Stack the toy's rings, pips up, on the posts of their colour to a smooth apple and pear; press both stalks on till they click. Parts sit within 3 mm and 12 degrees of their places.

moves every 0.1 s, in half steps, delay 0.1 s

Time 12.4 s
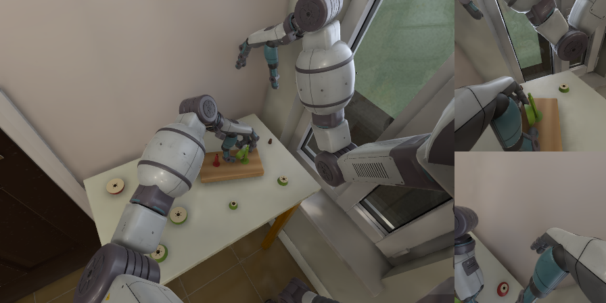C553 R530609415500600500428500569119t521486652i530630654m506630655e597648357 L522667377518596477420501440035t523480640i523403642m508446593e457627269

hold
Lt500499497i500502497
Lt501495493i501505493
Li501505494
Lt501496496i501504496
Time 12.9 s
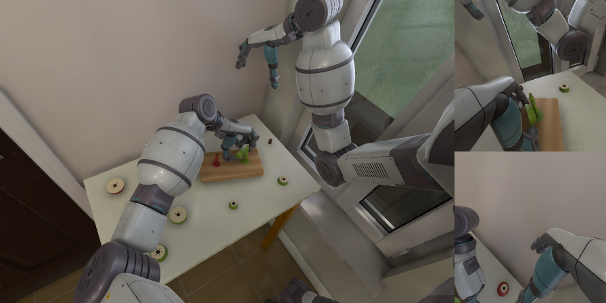C553 R530609414500600500428500569119t521486652i530630654m506630655e597648357 L522667377518596477420500440033t523479638i524405640m508446593e457627270

Lt500501503i500500501m500500499
Lt500499503i500502501m500500496
Li500503501
Lt500496499i501504498m500500496
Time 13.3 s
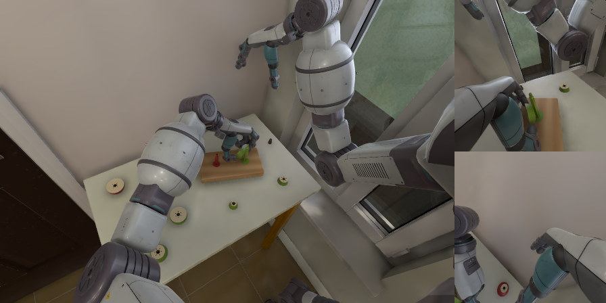C553 R530609414500600500428500569119t521486652i530630654m506630655e597648357 L522667377518596477420500440030t524477636i524407637m508445592e457627270

Lm501500496
Lm501500496
Lt500495496i500504498m500500496
Lm500500496
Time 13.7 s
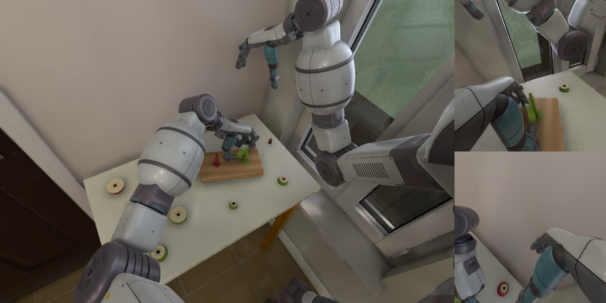C553 R530609414500600500428500569119t521486652i530630654m506630655e597648357 L522667377518596477420500440028t524476636i525409635m509445587e457627270

Lm500500496
hold
L499500502501500503500t501497499m500500496
L499500502503500504500
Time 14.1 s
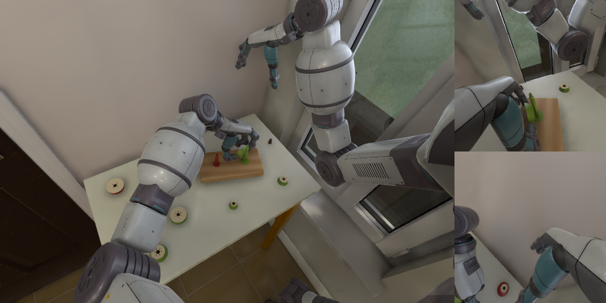C553 R530609414500600500428500569119t521486652i530630654m506630655e597648357 L522667377518596477420500440027t524475633i525408635m509445582e457627270

L498500504508500506500
L497502505515500510500
L495502509521500516500
L494502511525500520500
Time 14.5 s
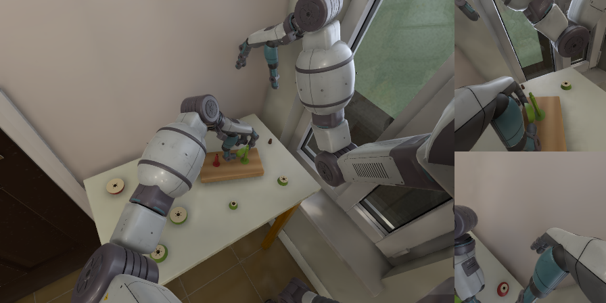C553 R530609415500600500428500569119t521486652i530630654m506630655e597648357 L522668378514597481420500440027t525475633i525408635m509445579e456627269

L493500512529500522500
L493500514532500521500
L493502512530500520500
L494502511527500521500
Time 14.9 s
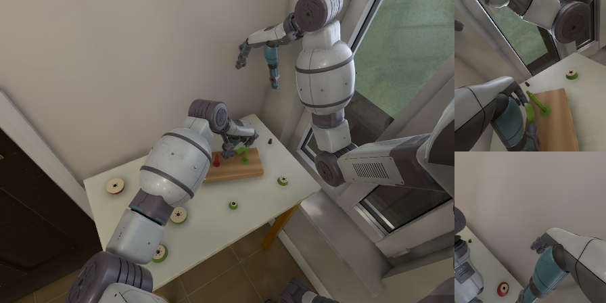C553 R530609414500600500428500569119t521486652i530630654m506630655e597648357 L520668381499600500420500440027t525475633i525408635m509445579e454628265

L494500511524500519500
L495502509519502515500
L497502505511502508500
L499500502505500503500
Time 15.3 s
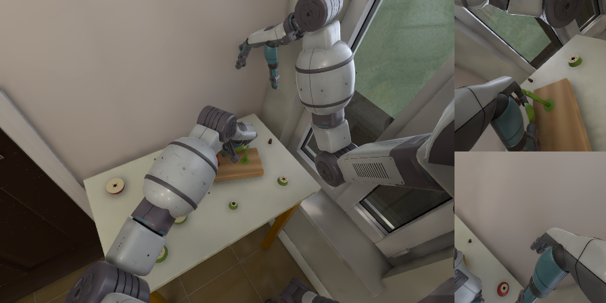C553 R530609414500600500428500569119t521486652i530630654m506630655e597648357 L517668385484596521420500440027t525475633i525408635m509445579e454629261

L500500500
L501504498498500499500
L501502498494500494500
L501500498487500491500
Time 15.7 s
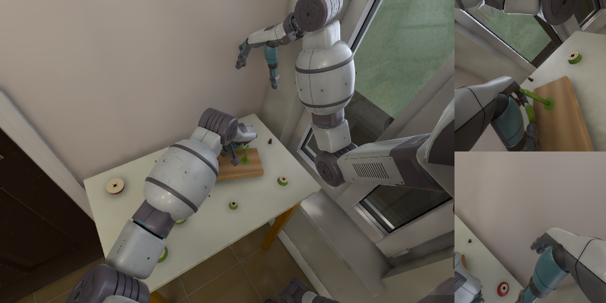C553 R530609414500600500428500569119t521486652i530630654m506630655e597648357 L517668385483596523420500440027t525475633i525408635m509445579e454629260

L502500496482500486500
L505502496479500484500
L505502496477500483500
L504502497475500482500
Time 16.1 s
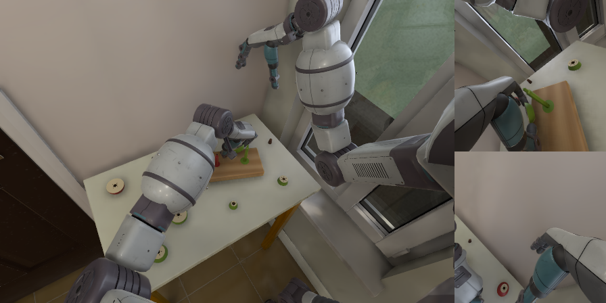C553 R530609414500600500428500569119t521486652i530630654m506630655e597648357 L518669384492599511420500440027t525475633i525408635m509445579e454628263

L503504495475500482500
L503504495475500482500
L505504496475500482500t499496499i501505499m500499499e508492523
L504504497477500483500m500499500
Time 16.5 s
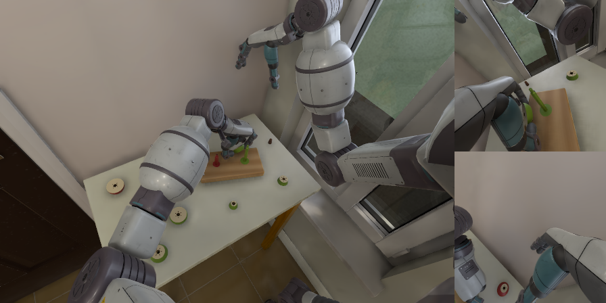C553 R530609414500600500428500569119t521486652i530630654m506630655e597648357 L520670382505600493420500440025t525474633i525411634m509445579e456627268

L501506498481500485500t500499500i500500501m500500501
L501504498484500487500m500500504
L501502498490500493500t500501501i499498501m500501505
Lm500501505
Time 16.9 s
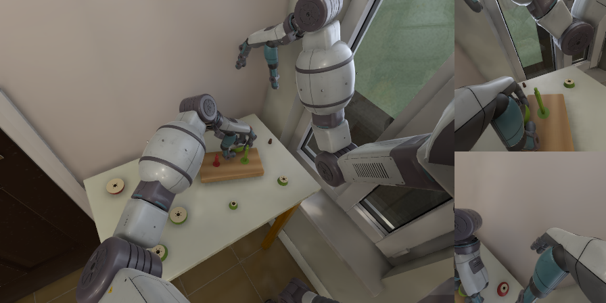C553 R530609414500600500428500569119t521486652i530630654m506630655e597648357 L521670381515597480420500440021t524471633i525413634m509445579e458626272

Lt500501500m500501505
Lt500501500i500499500m500500504
Lm500500504
Lt500501500
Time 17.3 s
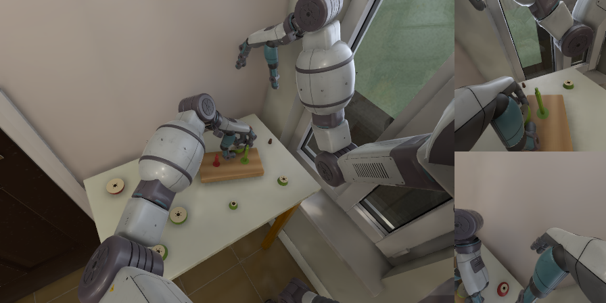C553 R530609414500600500428500569119t521486652i530630654m506630655e597648357 L521670381517596477420500440023t524472633i525411635m509446587e459626273

Lm500500502
Lm500500502
hold
Lt500501500i500499500
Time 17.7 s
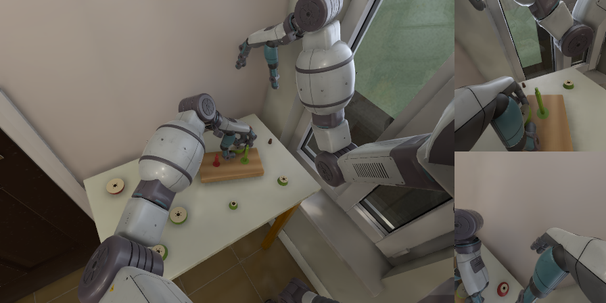C553 R530609414500600500428500569119t521486652i530630654m506630655e597648357 L521670381517596477420500440024t524473633i525411635m509446590e459626273

Lm500500502
L498498499t500504501i500497501m500500502
L496498498t500502500i500498500m500500502
L496496498t500504503i499496503
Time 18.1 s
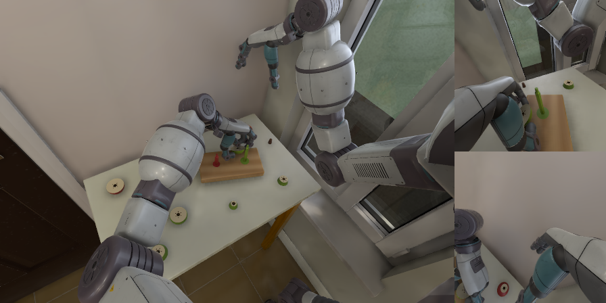C553 R530609414500600500428500569119t521486652i530630654m506630655e597648357 L521670380517596477420500440026t524474633i525410635m509446592e458626273

L496496498t500501500i499499500
Lt499504505i499496505
L498498499t497503504
hold
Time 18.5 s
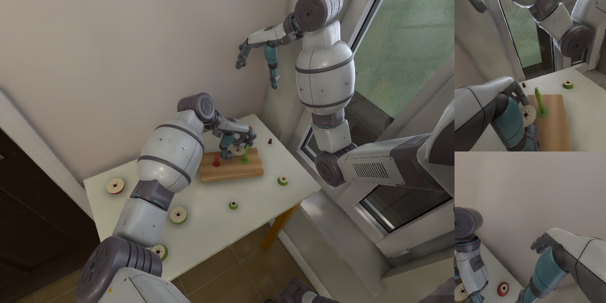C553 R530609414500600500428500569119t521486652i530630654m506630655e597648357 L520670380517596477420500440031t524477635i524406637m509446593e458626272

L499498502
Lt500500501
Lt501500501
Lt502500500
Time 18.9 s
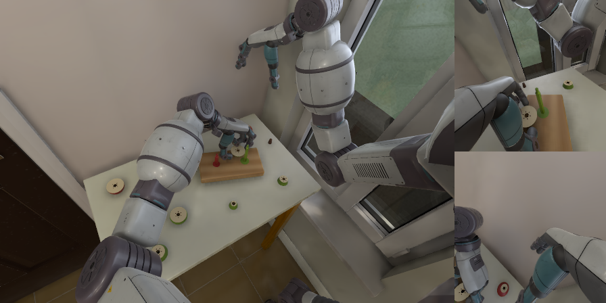C553 R530609414500600500428500569119t521486652i530630654m506630655e597648357 L520669380517596477420500440034t521480639i524404641m509446593e458626272

hold
hold
L500500500498502499500
L499500502498506499500
L500502504500514500500
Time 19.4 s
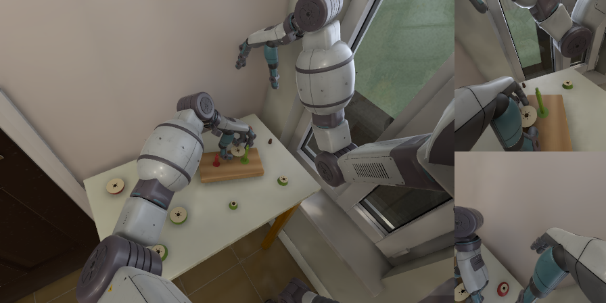C553 R530609414500600500428500569119t521486652i530630654m506630655e597648357 L520669380517596476419500441034t523480639i524404641m509446593e458626273

L500502504500520500500
L500502504500518500500
L501502503500510500500
L499502502500504500500
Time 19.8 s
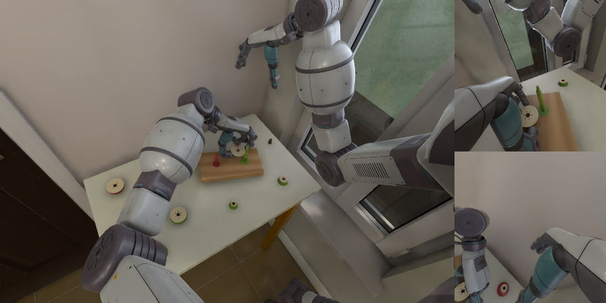C553 R530609415500600500428500569119t521486652i530630654m506630655e597648357 L520669381515596475413500451034t524480639i524404641m509446593e459624277

hold
hold
Lt499499497i500502497
Lt500495494i501505494
Li501505495
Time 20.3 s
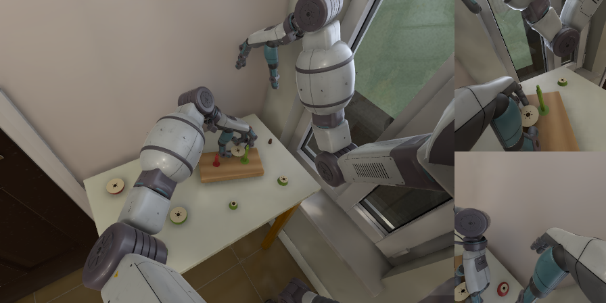C553 R530609414500600500428500569119t521486652i530630654m506630655e597648357 L520670381514596474412500452032t524479637i524405639m509446593e460623278

Lt500497498i500501499
Lt500500503i500501501m500500499
Lt500499503i500504501m500500496
Lt500498502
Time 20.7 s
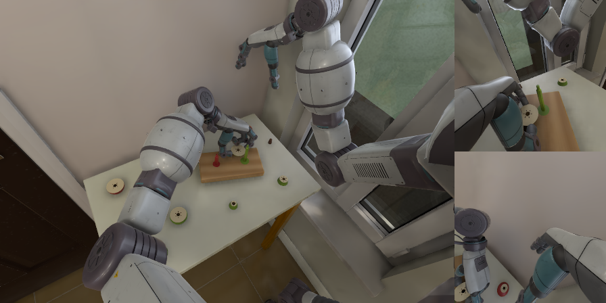C553 R530609414500600500428500569119t521486652i530630654m506630655e597648357 L520670381514596474412500452029t524476635i524407637m509446593e460623278

Lt500496499i500504499m500500496
Lm500500496
Lm500500496
Lm500500496
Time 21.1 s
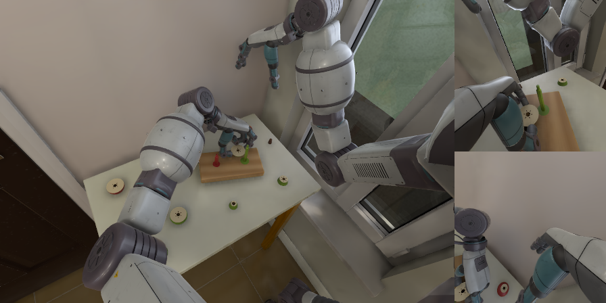C553 R530609414500600500428500569119t521486652i530630654m506630655e597648357 L520670381514596474412500452028t524476636i524409637m509446587e460623278

Lm500500496
hold
Lm500500496
L500496500
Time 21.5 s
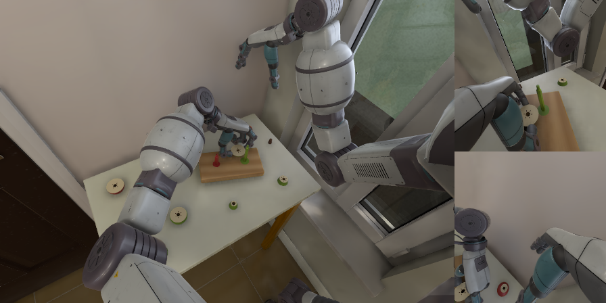C553 R530609414500600500428500569119t521486652i530630654m506630655e597648357 L520670381514596474412500452028t523476636i524409637m509446582e460623278

L500492500
L500480500m500498498
L500466500
L500450500
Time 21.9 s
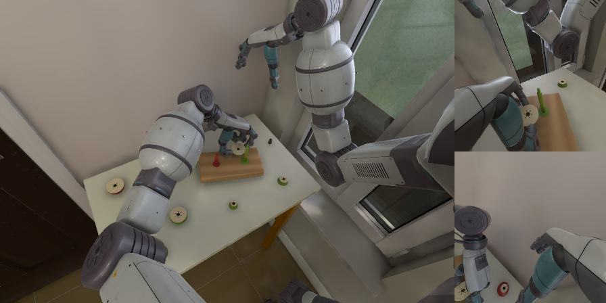C553 R530609414500600500428500569119t521486652i530630654m506630655e597648357 L520667381514596474412500452029t523476636i524409637m509445579e459623278

L500440500
L501434498e480474508
L501436498500496500500
L503446495500490500500
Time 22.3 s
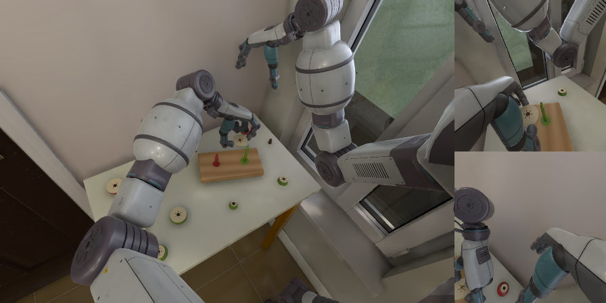C553 R530609415500600500428500569119t521486652i530630654m506630655e597648357 L520653381514596475412500452029t523476636i524409637m509444578e456619279

L505460491498482499500
L507474488498474499500
L511488483500468500500
L512498482500464500500
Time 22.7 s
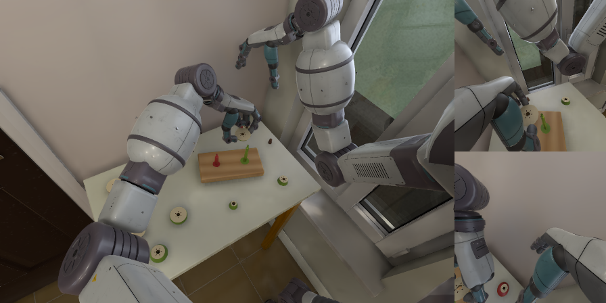C553 R530609415500600500428500569119t521486652i530630654m506630655e597648357 L521646380517596476419500441029t523476636i524409637m509444578e453618276

L512498482500462500500
L512500482500462500500
L512500482501464498500
L510500485501470498500
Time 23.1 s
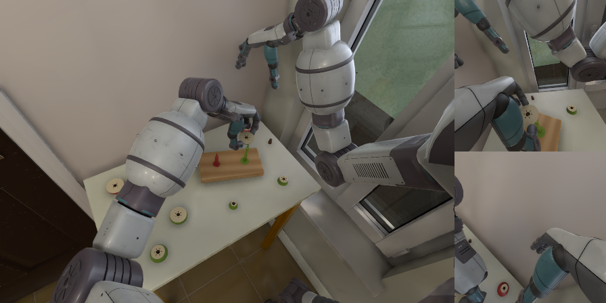C553 R530609414500600500428500569119t521486652i530630654m506630655e597648357 L524646375523596482441500419029t523476636i524409637m509444578e451623266

L507500488500478500500
L505502491500488500500
L504502497500494500500
hold
